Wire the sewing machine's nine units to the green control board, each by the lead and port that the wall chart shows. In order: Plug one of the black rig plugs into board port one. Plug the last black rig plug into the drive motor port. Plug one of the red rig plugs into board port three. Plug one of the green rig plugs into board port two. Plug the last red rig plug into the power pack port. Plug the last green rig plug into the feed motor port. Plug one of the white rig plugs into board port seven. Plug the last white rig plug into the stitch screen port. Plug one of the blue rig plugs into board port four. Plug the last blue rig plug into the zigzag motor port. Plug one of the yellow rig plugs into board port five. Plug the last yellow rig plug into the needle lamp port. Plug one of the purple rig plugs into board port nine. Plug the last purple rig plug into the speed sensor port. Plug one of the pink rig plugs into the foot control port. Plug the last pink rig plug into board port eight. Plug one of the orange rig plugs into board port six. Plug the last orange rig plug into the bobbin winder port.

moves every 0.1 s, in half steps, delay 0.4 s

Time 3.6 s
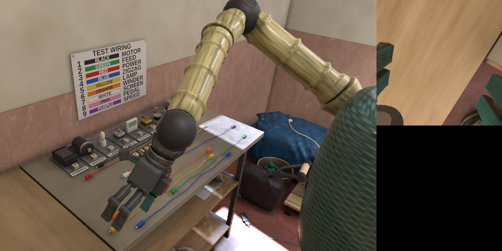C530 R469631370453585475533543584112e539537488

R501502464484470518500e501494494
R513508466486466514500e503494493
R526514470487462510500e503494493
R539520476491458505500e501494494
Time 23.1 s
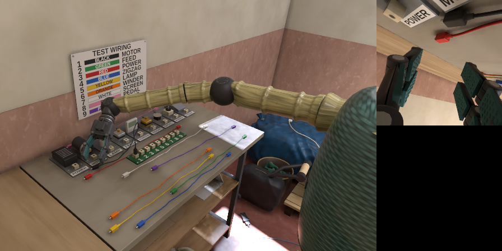C530 R416674484487550414599507490055e540615524

R497496505500534498500
R496496503498534498500
R499500504498534498500
R499498504498534498500
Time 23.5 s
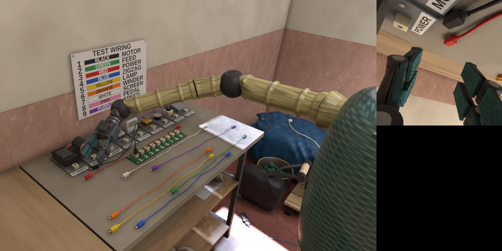C530 R416674485464549421592505462055e550612536

R497498505499534496500
R498500502499534496500
R499498504500532498500
R501498504500526498500
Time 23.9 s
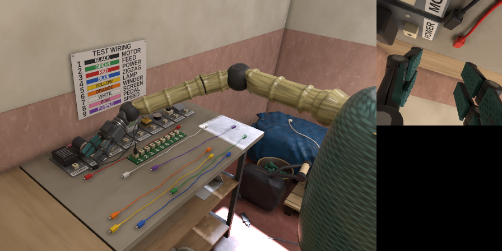C530 R415674485446549432580503440055e557606543

R499498504500518498500
R498500500500510500500
hold
hold
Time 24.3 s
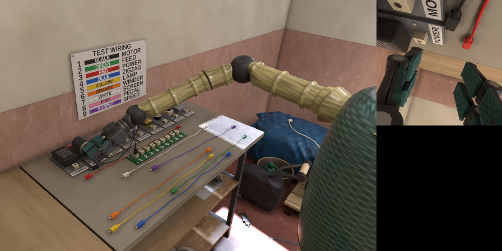C530 R414674487432550446563501422055e560599546

hold
R502506502500496500469
R503516504500492500500
R505528505500488500500
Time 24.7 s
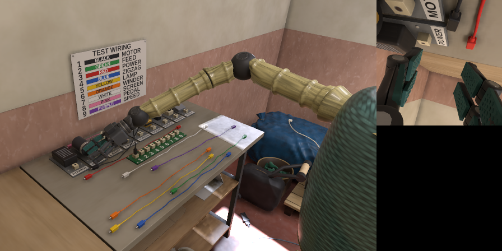C530 R414674487429550451557500418055e560595546

R505534505498488500500
R505534503498492500500
R502530502e500534500
R500520498e502522500
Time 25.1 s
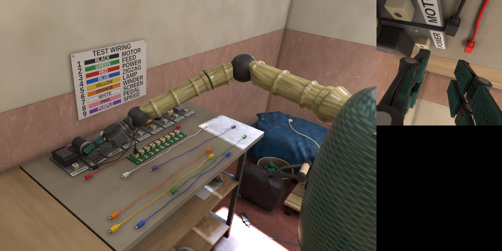C530 R415675487430550449560500420036e561597546

R500512498e502510500
Re500506500
hold
hold
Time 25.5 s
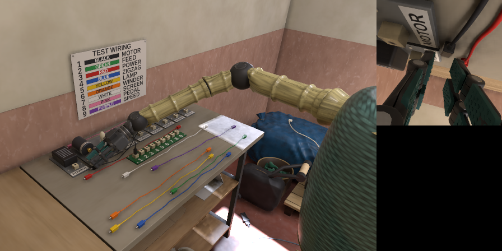C530 R415683488434550444565500424024e561606547

R500500498500500500476
hold
hold
R500498500
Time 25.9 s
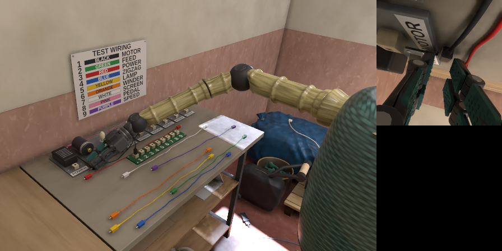C530 R415684488434550444564500424024e561608547

hold
hold
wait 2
R500478500502498500500
R502454500504494497500
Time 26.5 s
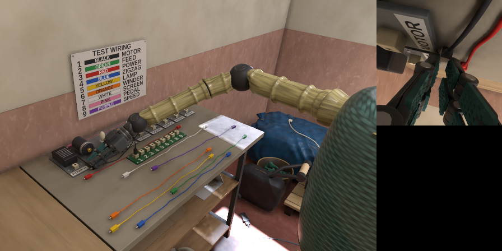C530 R415684488434550444564500424012e561608547

R507440503512484496500
R510442503517472494500e488438488
R509444505519468493500
R509450507519468493500
R511452507519468493500
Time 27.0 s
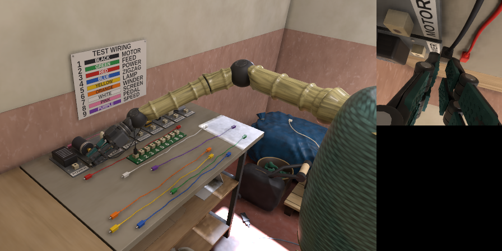C530 R416678488436551443567501426012e561603547

R511450507519466493500
R509450505521466493500
R509452505521468493500
R509450507521468493500e479464469
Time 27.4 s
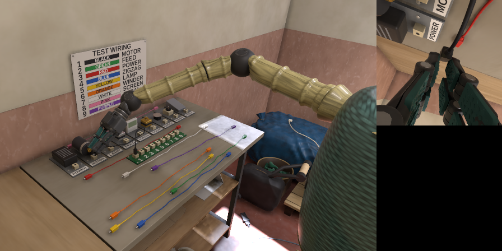C530 R418666490452562438582507443012e558591544

R511450507520468495500
R511452507521468495500
R511454507521468495500
R511454507524470497500
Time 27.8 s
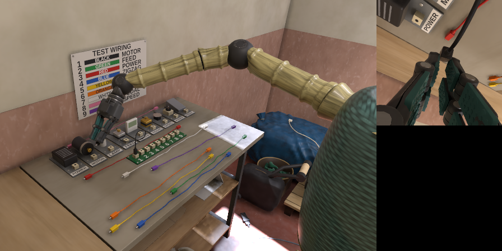C530 R420656491470573439594510466012e553581537

R513458508524470499500
R514458510524470501500
R514460510526472500500
R512460512527472502500e497460476
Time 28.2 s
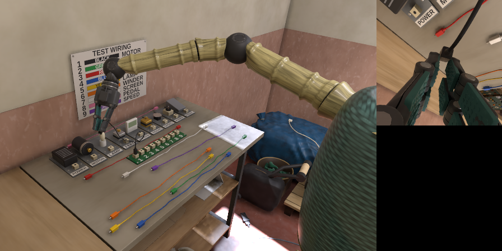C530 R422646493484582445599511488012e549573531

R514460510527474504500e504460483
R516464512527474506500
R516466514529474506500
R514468514529476508500
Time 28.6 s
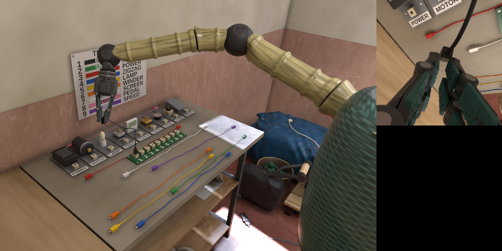C530 R426636496495592460598511514012e547564524

R514470512528476510500
R516470512528478512500
R516472514528478512500
R516476514528480512500
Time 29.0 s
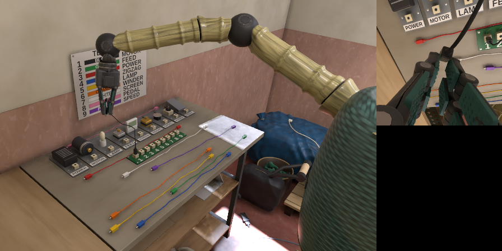C530 R429629499497598479593511535012e549555521

R514480514528480514500e532454499
R512482512529478516500
R512486512526478514500
R507490507526480514500
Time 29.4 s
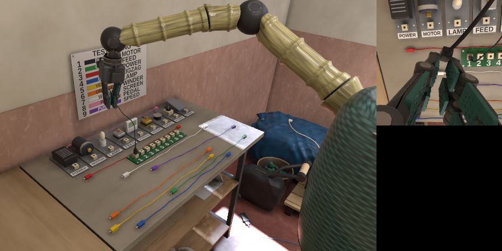C530 R432623502489599499585510553012e554543519

R499500506528480514500
R486520500528480514500e499478476
R475542493526482514500e482496472
R460568488518488510500
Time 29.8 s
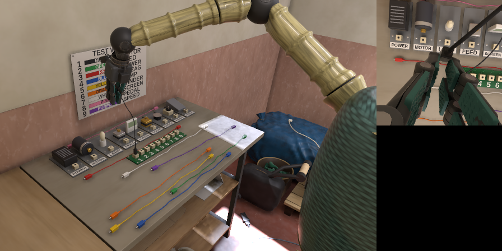C530 R435620505477596516574507567012e561533519

R449584479509494505500
R446592475e437554471
R450594475e438564475
R459596480e444564478
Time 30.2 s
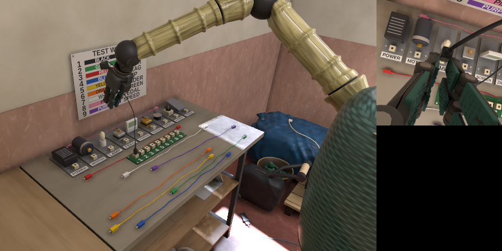C530 R432624505465589529565501576012e561528514

R467600484e449566481
R480594491e462554485
R493582495e475542492
R500554498
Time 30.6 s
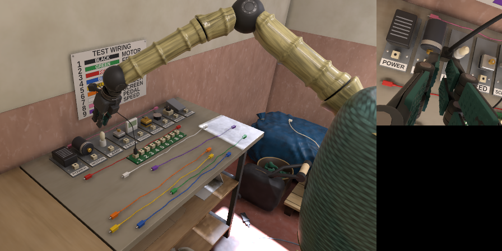C530 R420645500462587532562499578012e548539507

R502530500
R500512500
hold
hold
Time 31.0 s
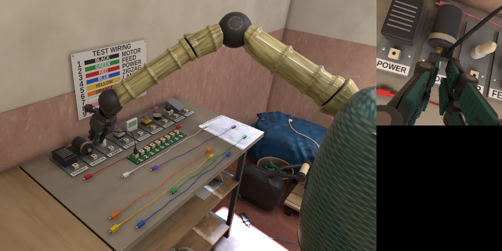C530 R416664498462587532562499578012e539551503

hold
R502520500500498502500
R502542500
R502548500e490526501
R500540500
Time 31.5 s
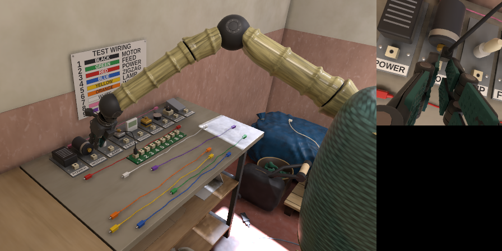C530 R416667498462587532563499578012e537554503

R502532500
R502526500
R500518498
R500514498
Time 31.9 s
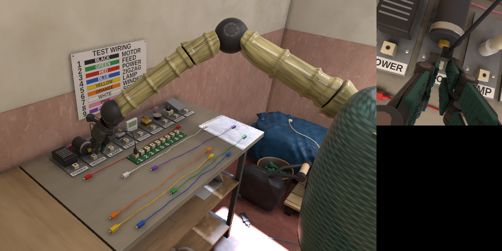C530 R416673498461587531562499579012e536557503

R500512500
R500512500
R500512498
R502512498
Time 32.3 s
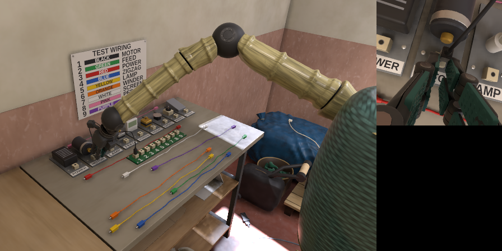C530 R416679498461587531562499579012e534560502

R502514500
R500516500
R500520500
R500522500498500498500
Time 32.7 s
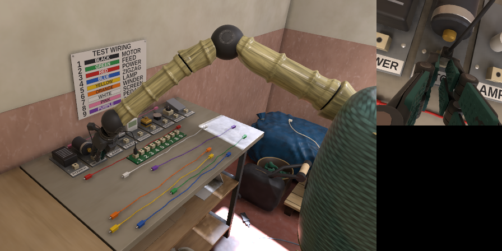C530 R416682498461587531562500579012e533562501

hold
hold
hold
R500506500500500498500
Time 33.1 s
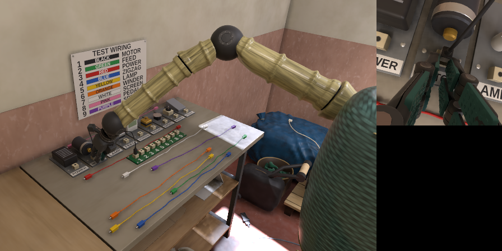C530 R416683498460586532562499578012e533562500

R500498500500498500500e503500508
R500496500
hold
hold
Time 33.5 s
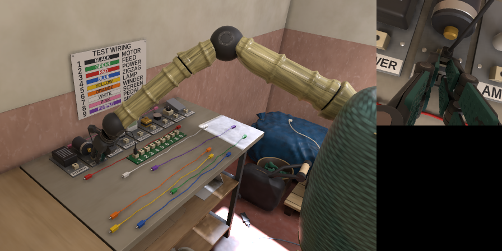C530 R416684498460586532562500579012e533562500

R500496500500500502510
R500496500500500502509
hold
hold
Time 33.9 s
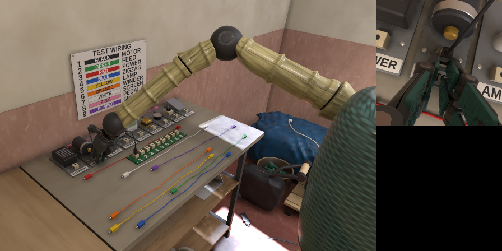C530 R416684498460586532561500579012e533562501

R503490495
R511470490
R520444483501498496500
R529422476501496492500e529444508
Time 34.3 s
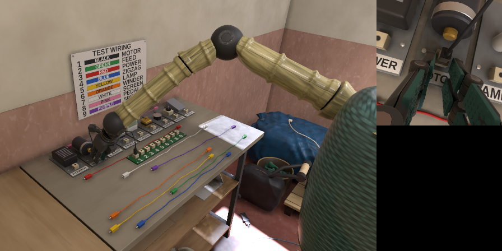C530 R416684498459586532561500579021e533562501

R533412473502490484504e535446517
R531416479503484475500e531460520
R531428490502480469503e525476521
R532442499501480467500e521488523
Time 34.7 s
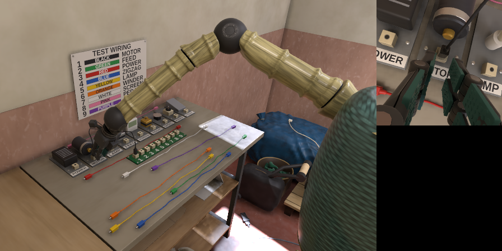C530 R419675496460586532560499580021e535556501

R536454515502480469500e518494526
R540466529503478467500e518498528
R544476542503478467500e516502528
R547484550501480467500e516504530
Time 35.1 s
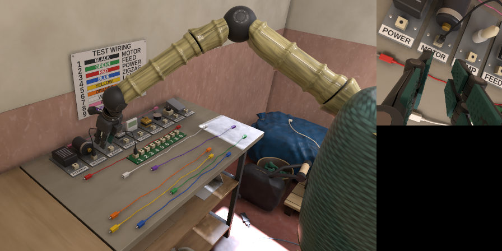C530 R426659492472592529549487586028e542547505

R551488557502480469500e519506532
R551492563504480469500e516508530
R552494565503480467500e514510526
R552496567503480467500e511508523
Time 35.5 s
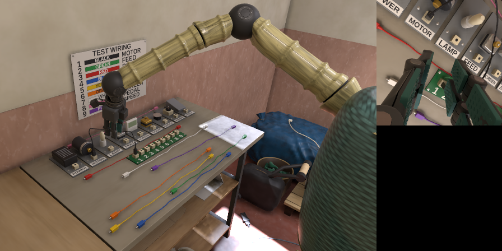C530 R435651499489595528531476592028e546546510

R552496567504480469500e513508522
R552494567504480469500e511506519
R552494565503478467500e508506515
R552496565503478467500e508506513
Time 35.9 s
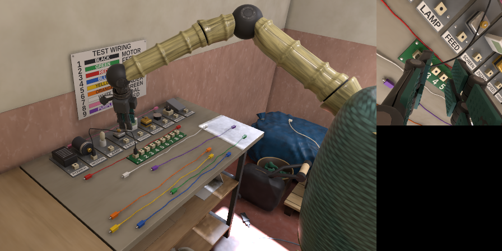C530 R445650511504595530513470595028e550547517

R550500566504480469503e508508513
R552498567504480469500e508506513
R552498565504480469506e506506511
R550500566504480469500e506506511
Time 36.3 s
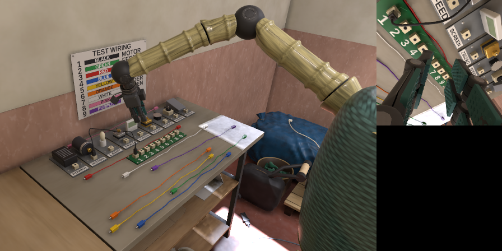C530 R457648527523591535487468594028e553548521

R550504566506480469504e506508511
R550504568506478469500e506506511
R550504566504478469504e506506511
R549504564504480469500e510504511
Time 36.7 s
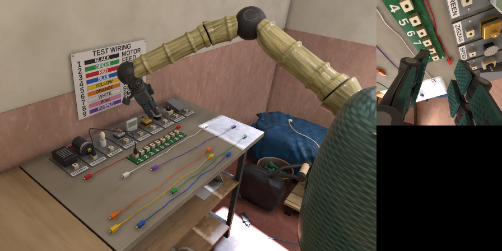C530 R468648541537583541466471590036e555549525

R551506563504480469503e508506511
R552506565504480469500e507504509
R550512566504480469505e505506509
R550520566504478469500e504512512
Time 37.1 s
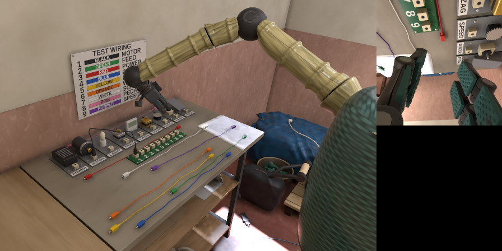C530 R479649556547572550447478582044e557550528

R545538558504480471500e500522512
R537564547503484477500e490540512
R523580531502490486500e481550509
R510582513e478550503
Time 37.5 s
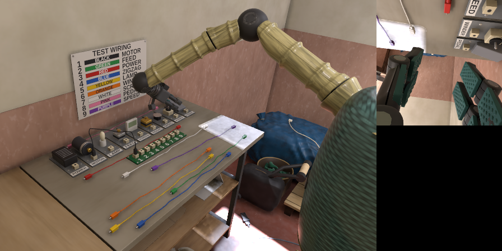C530 R489651571554559560431490572053e558551530

R500564500502498500503e482542501
R499540496
R500518498
hold
